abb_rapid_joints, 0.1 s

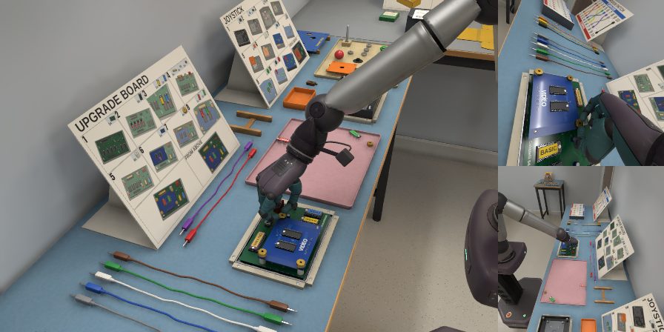R joints 18 28 30 106 31 26 -73, 526 141 29, 0 0 -100, 60 80 0, 2, tips 14 35 106, 19 58 108, 7 45 69, -10 41 63, -21 40 57. Torso joints 597. Base. Camera 275 859 693, 33 -75 -57, -92 -39 -3
MoveAbsJ [18.5,28.0,30.0,106.5,31.0,26.2,-73.3], vmax, fine, tool0;
g_MoveTo 2.0;
Set_thumb [14.3,34.6,106.3];
Set_index [18.7,58.2,108.2];
Set_middle [6.6,45.1,69.1];
Set_ring [-9.7,40.9,62.6];
Set_little [-21.1,40.3,56.6];
Set_torso [596.6];
Set_base [0.0,0.0,0.0];

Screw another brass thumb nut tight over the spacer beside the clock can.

MoveAbsJ [18.5,27.8,30.1,106.8,31.1,26.0,-73.3], vmax, fine, tool0;
g_MoveTo 5.5;
Set_thumb [19.0,32.0,105.3];
Set_index [17.8,62.2,108.2];
Set_middle [6.6,45.1,68.3];
Set_ring [-9.8,40.9,61.9];
Set_little [-20.7,40.4,56.7];
Set_base [-0.1,0.0,0.0];
